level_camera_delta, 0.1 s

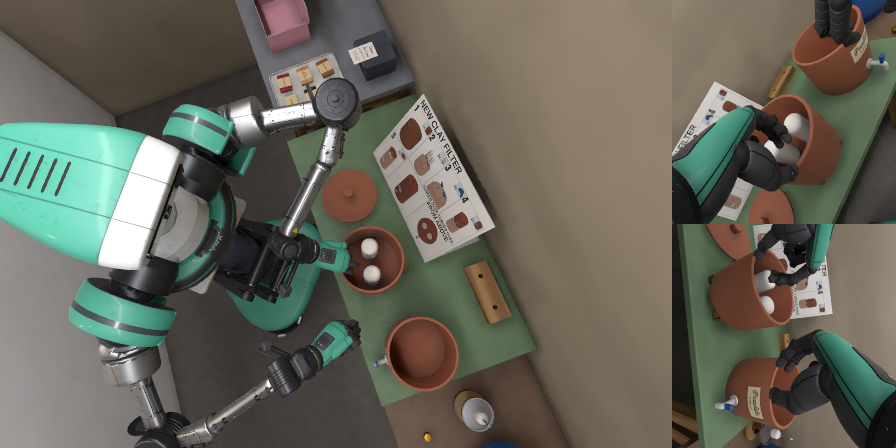R -50 946 -75, 44 87 -23, 47 -1 88, 29, tips 15 25 125, 23 68 125, 6 69 125, -10 40 66, -22 39 60. L -76 976 121, 6 99 8, -98 5 21, 29, tips 14 -25 124, 23 -69 125, 6 -69 126, -10 -41 68, -21 -39 60. Base. Camera 1191, -8 97 23, 100 9 0

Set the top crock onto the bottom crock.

R500500500500500500501t500500500i500500500m500500500r499500500l500499500 L511495508503520498500t500500500i500500500m500500500r500501499l501500499 B500500500
